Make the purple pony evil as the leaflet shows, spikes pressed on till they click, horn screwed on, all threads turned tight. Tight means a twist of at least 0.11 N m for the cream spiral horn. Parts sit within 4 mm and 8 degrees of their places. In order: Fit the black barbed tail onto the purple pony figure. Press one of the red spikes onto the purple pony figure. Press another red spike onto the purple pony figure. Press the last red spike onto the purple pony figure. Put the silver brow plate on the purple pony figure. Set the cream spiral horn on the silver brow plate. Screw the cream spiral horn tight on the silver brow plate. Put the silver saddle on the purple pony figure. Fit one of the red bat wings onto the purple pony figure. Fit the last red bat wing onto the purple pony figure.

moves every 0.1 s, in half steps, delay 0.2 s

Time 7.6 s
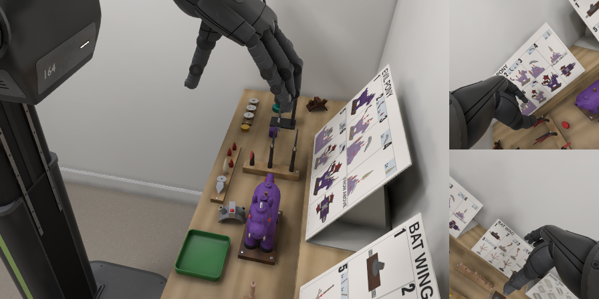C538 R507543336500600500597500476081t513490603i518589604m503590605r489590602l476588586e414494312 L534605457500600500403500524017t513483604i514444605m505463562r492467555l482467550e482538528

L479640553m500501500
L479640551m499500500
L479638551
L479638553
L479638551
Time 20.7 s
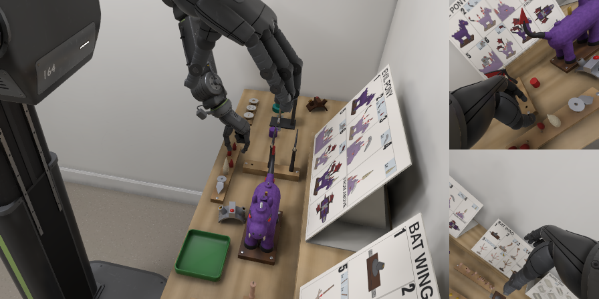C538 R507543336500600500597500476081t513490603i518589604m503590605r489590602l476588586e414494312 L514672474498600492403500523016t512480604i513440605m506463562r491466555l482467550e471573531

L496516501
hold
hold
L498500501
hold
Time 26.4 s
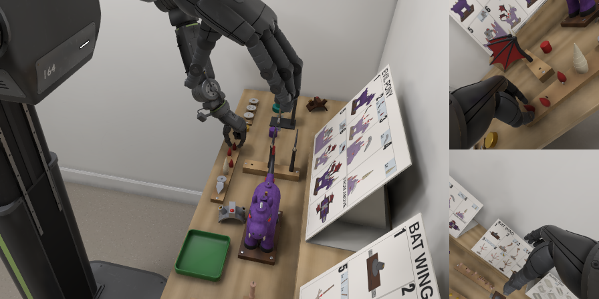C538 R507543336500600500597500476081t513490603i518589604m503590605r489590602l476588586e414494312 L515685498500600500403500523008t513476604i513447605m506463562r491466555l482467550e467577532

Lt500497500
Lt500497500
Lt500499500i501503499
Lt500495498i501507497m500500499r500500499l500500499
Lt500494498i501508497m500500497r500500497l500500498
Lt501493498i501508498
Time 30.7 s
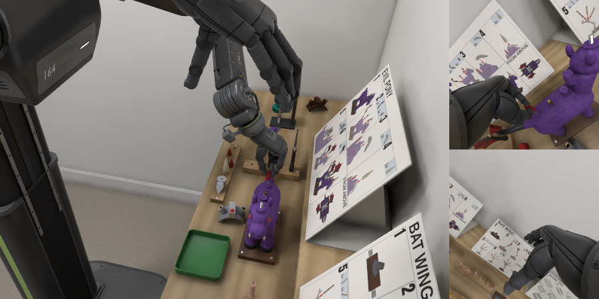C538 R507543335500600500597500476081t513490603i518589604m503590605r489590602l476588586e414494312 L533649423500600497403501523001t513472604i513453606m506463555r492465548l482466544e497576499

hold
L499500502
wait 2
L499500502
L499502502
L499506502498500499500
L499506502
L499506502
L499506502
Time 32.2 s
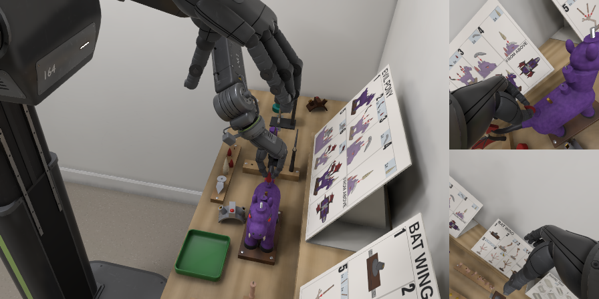C538 R507543335500600500597500476081t513490603i518589604m503590605r489590602l476588586e414494312 L533651423501600496403502523001t513472604i513453606m506463555r492465548l482466544e496578500

L498512501
L498508501
hold
hold
hold
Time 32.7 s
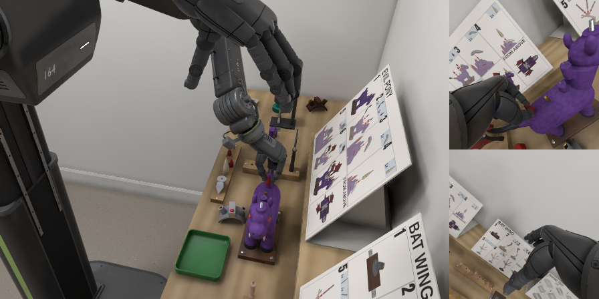C538 R507543335500600500597500476081t513490603i518589604m503590605r489590602l476588586e414494312 L533654423501600496403502523001t513472604i513453606m506463555r492465548l482466544e496579499

Lt501487496i502513495
L499502502t502479491i504521489
Lt503476489i505524486m500500499l500499499
L499504502t503475489i505525487r500499499
L499508502i505524487m500499498
L498510501
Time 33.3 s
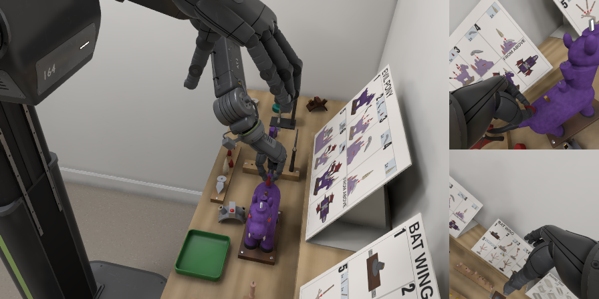C538 R507543335500600500597500476081t513490603i518589604m503590605r489590602l476588586e414494312 L533654423501600496403502523000t513471604i514454605m506463555r492465548l482466544e496579499

L499512502
L499516502
L499518502
L499520502
hold
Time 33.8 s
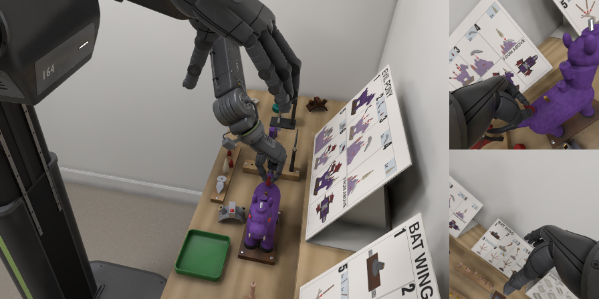C538 R507543335500600500597500476081t513490603i518589604m503590605r489590602l476588586e414494312 L533654423501600496403502523000t512471604i514454605m506462553r492464548l482465543e496579498

L499520502
L499522502
hold
hold
hold
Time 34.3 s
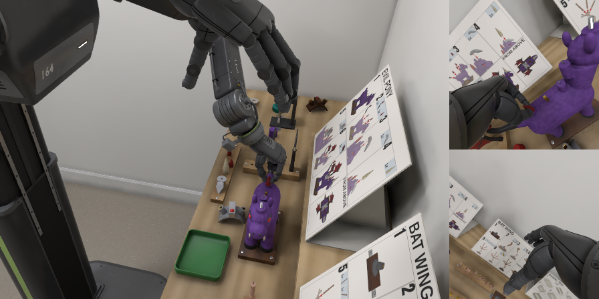C538 R507543335500600500597500476081t513490603i518589604m503590605r489590602l476588586e414494312 L533655423501600496403502523001t512471604i514454605m506462553r492464548l482465543e495580498

L499512504
L499504504e502494499
L499496502
L499490502
L497490503
hold
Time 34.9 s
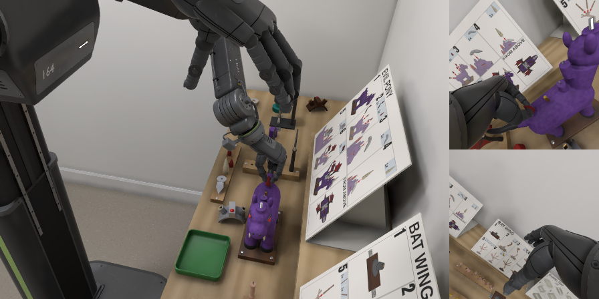C538 R507544335500600500597500476081t513490603i518589604m503590605r489590602l476588586e414494312 L533654423501600496403502523001t512471604i514455605m506462553r492464548l482465543e496579498

hold
hold
Lt502481492i504519491
Lt500494498i501507498
Lt500501500i500499500
Lt500502500
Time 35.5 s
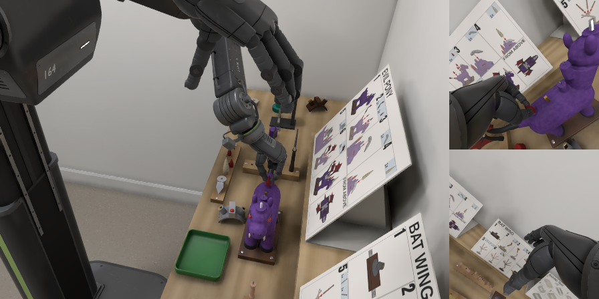C538 R507543335500600500597500476081t513490603i518589604m503590605r489590602l476588586e414493312 L533654423501600496403502523000t513471604i514454605m506462553r492464548l482465543e496579499

Lt500502500i500498499
Lt500503500
Lt500506500i499493500m500500501r500501501l500501501
Lt500509500i499489500m500499503r500502503
Lt500506501i499490501m500501504r500501502l501502503
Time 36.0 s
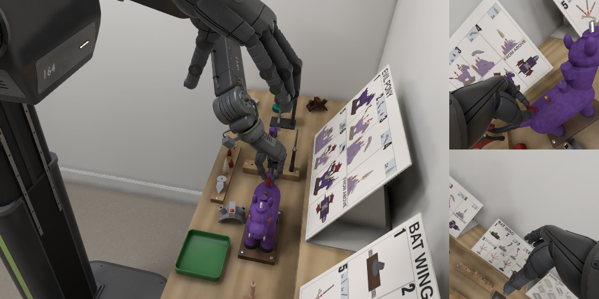C538 R507543335500600500597500476081t513490603i518589604m503590605r489590602l476588586e414493312 L533653423501600496403502523004t512473604i514452605m506462553r492464548l482465543e496578499

Lm499502506r500501506l501502503
Lm499501505l501501505
Lm500500503
Lm500500502
Lm500500502r500500501l500500501
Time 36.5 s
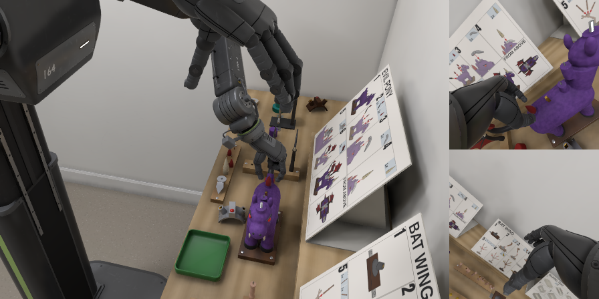C538 R507543335500600500597500476081t513490603i518589604m503590605r489590602l476588586e414493312 L533653423501600496403502523016t512481605i512441606m505463558r492466552l482467547e496578499

hold
Lm500500502
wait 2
L498488501
L497474503
L490450517
L480438534
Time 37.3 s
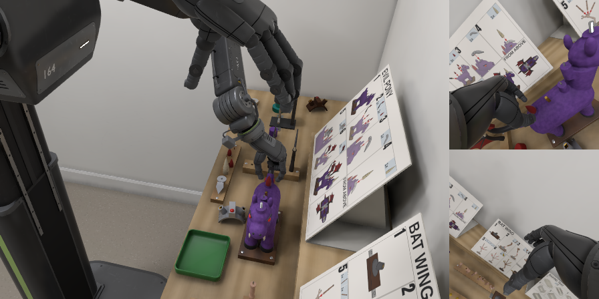C538 R507543335500600500597500476081t513490603i518589604m503590605r489590602l476588586e414493312 L533653423501600496403502523016t512481605i513440606m505464562r492466555l482467550e496578499

L462452566
L446480591e463470585
L435506611502500501500
L431520620
L432530624
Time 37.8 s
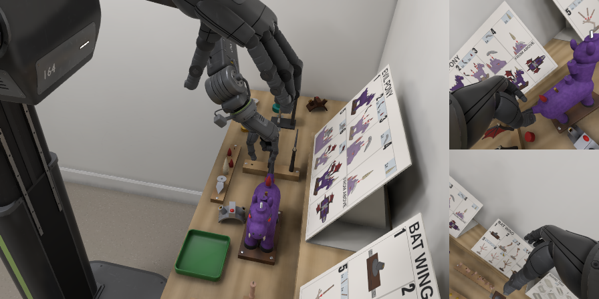C538 R507544335500600500597500476081t513490603i518589604m503590605r489590602l476588586e414494312 L527645433502600496403502523016t512481605i513440606m505464562r492466555l482467550e493573509

L436538625502500501500
L444546625
L454554622502500501500
L464564621502500501500
L474572621
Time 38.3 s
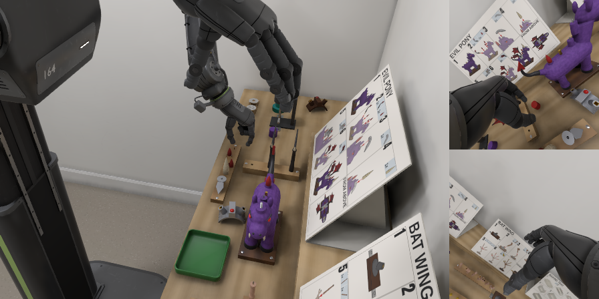C538 R507543336500600500597500476081t513490603i518589604m503590605r489590602l476588586e414494312 L515651457501600497403502523016t512481605i513440606m505464562r492466555l482467550e479570527

L484578618502500501500e463494524
L489580615e473498516
L491580606504500501500
L491578591
L494566564
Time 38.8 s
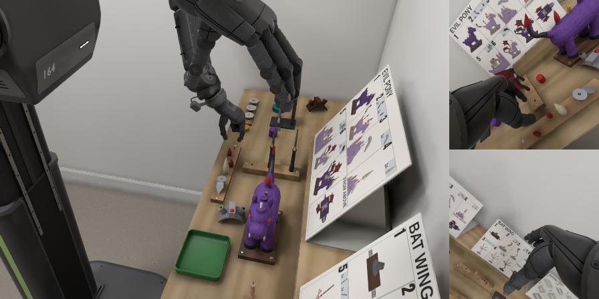C538 R507543336500600500597500476081t513490603i518589604m503590605r489590602l476588586e414494312 L511666481500600499403501523016t512481605i513440606m505464562r492466555l482467550e469567534

L495550535
L497530513
L497514503
hold
hold
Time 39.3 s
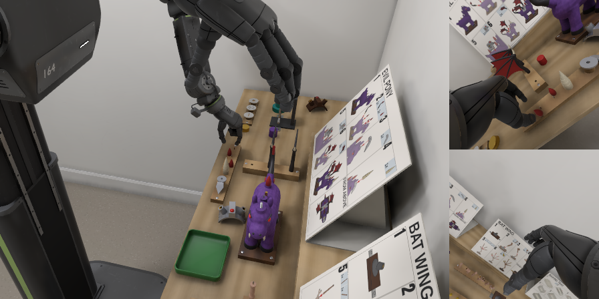C538 R507543336500600500597500476081t513490603i518589604m503590605r489590602l476588586e414493312 L511677491500600500403500523016t512481605i513440606m505464562r492466555l482467550e467571534

hold
hold
hold
L499500498
hold
L499498498
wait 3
L498508499
L498516499
L498530499
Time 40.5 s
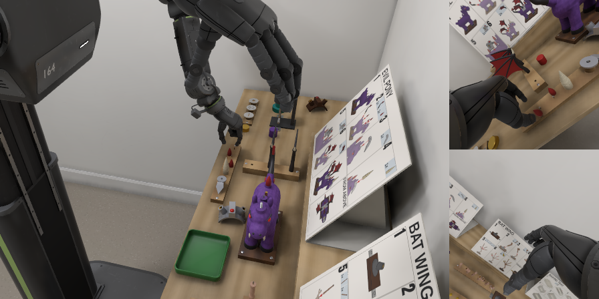C538 R507543336500600500597500476081t513490603i518589604m503590605r489590602l476588586e414493312 L511678491500600500403500523016t512481605i513440606m505464562r492466555l482467550e468572533

L496536501
L496536501
L496530501
L498518501
hold
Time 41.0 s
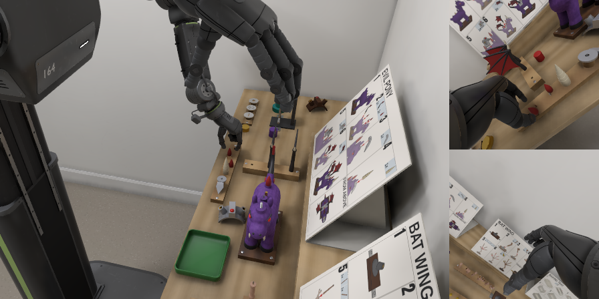C538 R507543336500600500597500476081t513490603i518589604m503590605r489590602l476588586e414493312 L511683490500600500403500523016t512481605i513440606m505464562r492466555l482467550e468576531

hold
L498500499t500496500i500504500
Lt500493500i500506500
Li500507500
L498500501t500494500i500507500
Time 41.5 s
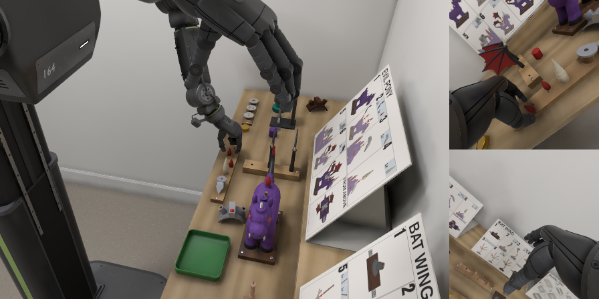C538 R507543336500600500597500476081t513490603i518589604m503590605r489590602l476588586e414493312 L511685490500600500403500523015t512480605i513441606m505464562r492466555l482467550e468578530

Lt500494500i501507500
Lt501496499i501504499
Lt501491497i502509497m500500498r500500498l500500499
Lm500500497l500500498
Lr500500497l501500498
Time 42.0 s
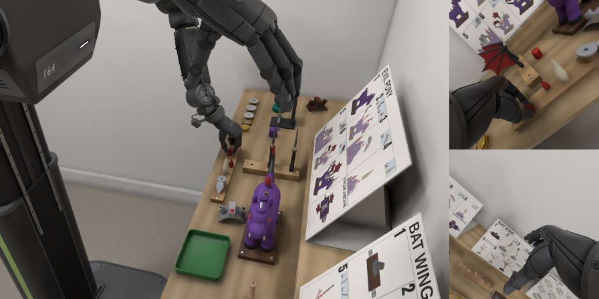C538 R507543336500600500597500476081t513490603i518589604m503590605r489590602l476588586e414493312 L511685490500600500403500523003t513472605i513450606m505463562r492466555l482467550e468578530

Lt500494498i500507498m500500497l501500498
Lt500496499i500505499m500500497r500500498l501500498
Lr500499498
Ll500499499
hold
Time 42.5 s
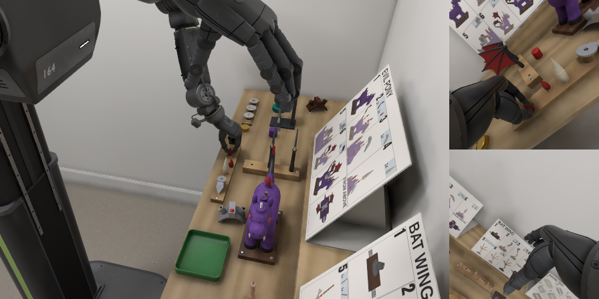C538 R507543336500600500597500476081t513490603i518589604m503590605r489590602l476588586e414493312 L511686490500600500403500523001t513471604i513451606m505463558r492466552l483467547e468578530

hold
L498488501
L499472498
L501444487
L504424470e505452519
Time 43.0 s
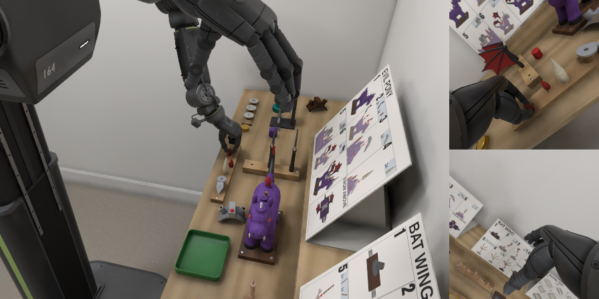C538 R507543336500600500597500476081t513490603i518589604m503590605r489590602l476588586e414493312 L511685490500600500403500523002t513471604i513451606m505463557r492465551l482466546e468578530

L511418439e519460507
L517426408
L521436385
L523444372t500494499i501506498
L524448367t500492498i501507497m500500499l500500499
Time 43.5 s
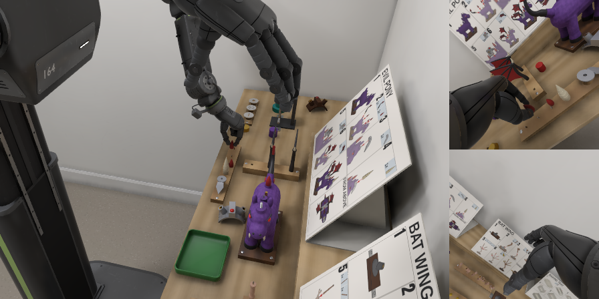C538 R507543336500600500597500476081t513490603i518589604m503590605r489590602l476588586e414494312 L512673483500600500403500523002t513471604i513451606m505463557r492465551l482466546e470571532

L524450367i501508497r500500499e562518440
L524450367t501491497m500500498r499499498e568516430
L524448365501500502500l500499499
L524448365t501494498i501506498
L524448365t500493498
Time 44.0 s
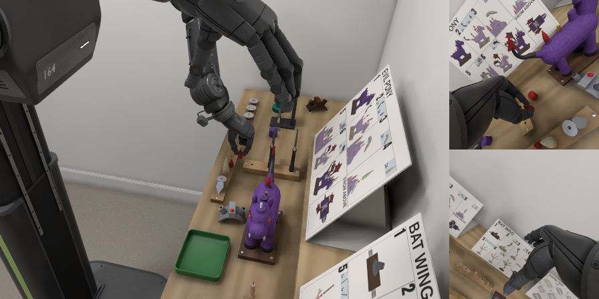C538 R507543336500600500597500476081t513490603i518589604m503590605r489590602l476588586e414494312 L517662458500600500403500523001t513471605i513451605m505463556r492465550l482466545e481574523

L524448367t500494498m500500501r500500501
L524448367t500493498e558508400
L524448367e554502394
L524450367t500494499i501505499l500501501e551498389
L522452374r500501501
